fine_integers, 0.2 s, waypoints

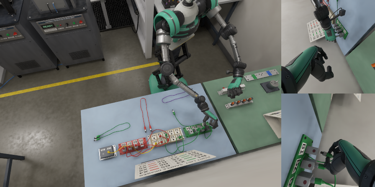R 704 -359 931, 55 -69 -47, 82 56 12, 2, tips 18 35 106, 18 60 107, 6 45 62, -10 43 56, -22 42 50. L 671 -101 1064, 85 -15 -50, 18 98 1, 15, tips 17 -26 106, 17 -68 108, 6 -43 74, -10 -40 66, -21 -39 59. Base. Camera 637 -899 2021, -38 27 -88, 62 78 -3
70407,-35900,93111,10369,18180,-4740,232,1787,3519,10553,1832,5975,10741,646,4527,6245,-992,4331,5568,-2192,4191,5048,67105,-10087,106408,1924,20878,-1006,1472,1688,-2612,10627,1700,-6822,10821,644,-4347,7379,-957,-4008,6560,-2112,-3921,5946,0,0,0

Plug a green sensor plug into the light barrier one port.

70374,-35985,92720,10507,18036,-4448,0,1857,4041,10309,1921,5461,10510,648,4529,6238,-1002,4351,5557,-2154,4193,5040,67100,-10094,106405,1925,20877,-1004,1460,1721,-2533,10641,1694,-6806,10813,643,-4348,7387,-964,-4053,6532,-2125,-3879,5868,2,-5,0
